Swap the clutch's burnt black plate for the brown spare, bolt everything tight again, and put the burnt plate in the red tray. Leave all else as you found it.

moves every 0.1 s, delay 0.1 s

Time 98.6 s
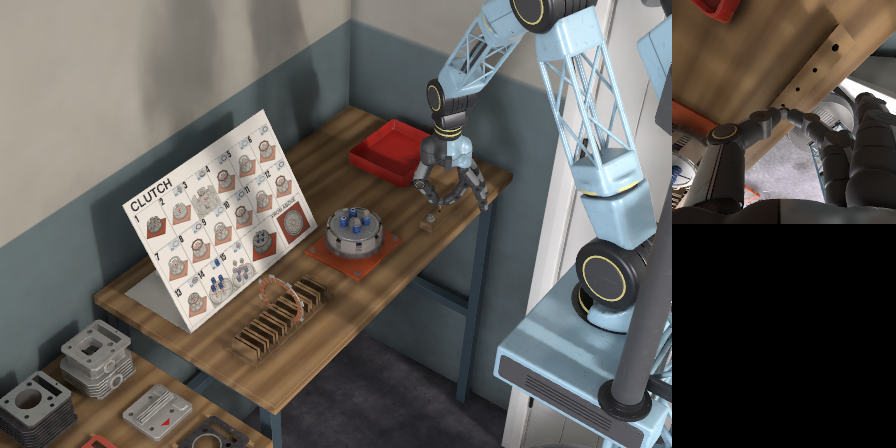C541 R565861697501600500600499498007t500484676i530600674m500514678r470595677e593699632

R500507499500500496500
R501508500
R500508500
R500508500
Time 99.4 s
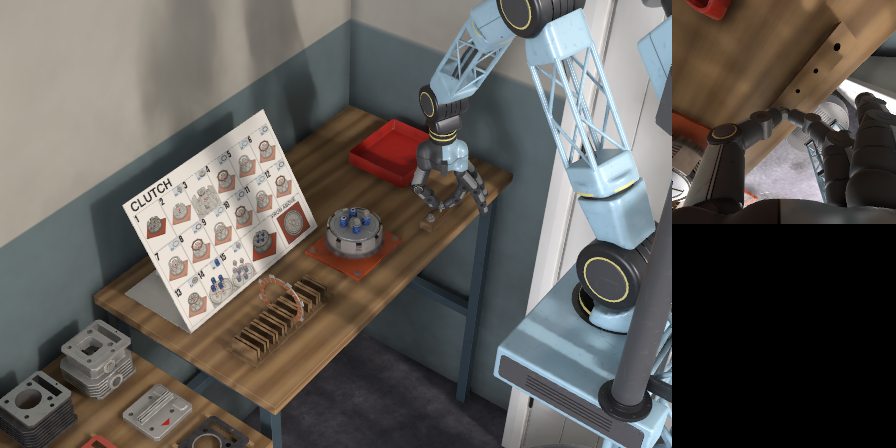C541 R565864697506600500600494498006t500485675i530600674m500515678r470595676e588702633

Ri500506496r500511494
Ri500506496r500509495
R501507500
R501505500i500504498r500504498
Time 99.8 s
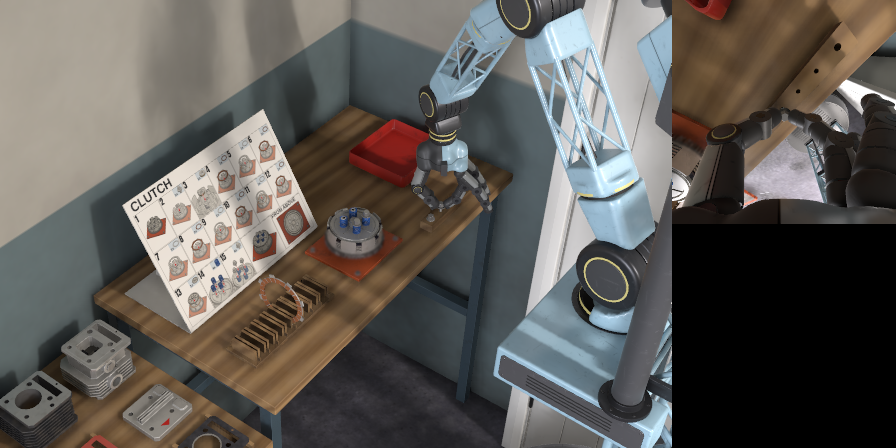C541 R565864697506600500600494498007t500485675i530606670m500515677r470606670e588702633

R500501500
R500497500
R500494500
R500492500t500506498m500490497
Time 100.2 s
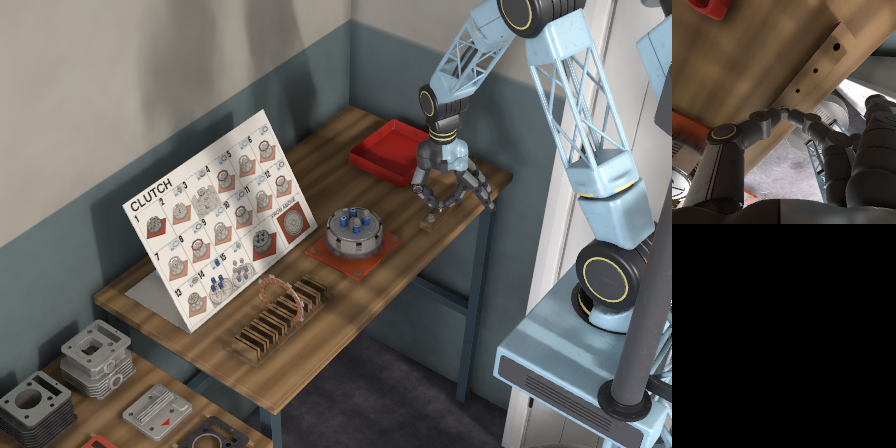C541 R565863697506600500600494498008t500484675i530610669m500515678r470609669e588702632

R500493500i500499501m500489497r500498501
Rt500507497i500498501m500488496r500496502
Rt500508497i500497502m500487495r500495503
Rt500509497m500486495r500494503
Rt500510497i500495503m500485494r500493504
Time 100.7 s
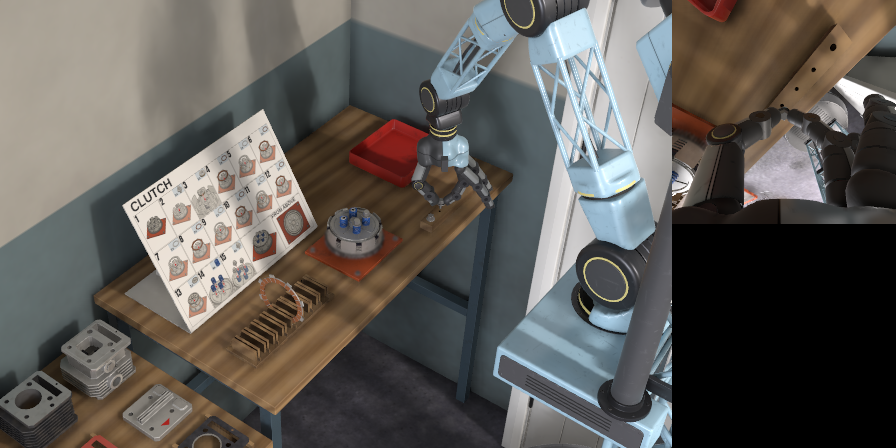C541 R565861697506600500600494498007t500484675i530608670m500514678r470606670e589700631

Rr500493504
R500502500i500495503r500494503
R499504500i500496502r500495502
R499506500
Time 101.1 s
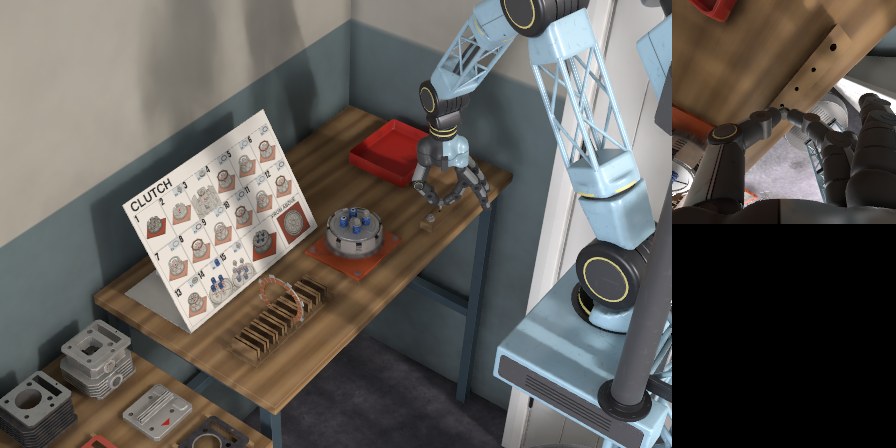C541 R565861697506600500600494498007t500484676i530603673m500514678r470599675e589700631

R499506501
R500507500i500497501
R500507500
R500507500i500497501r500499500
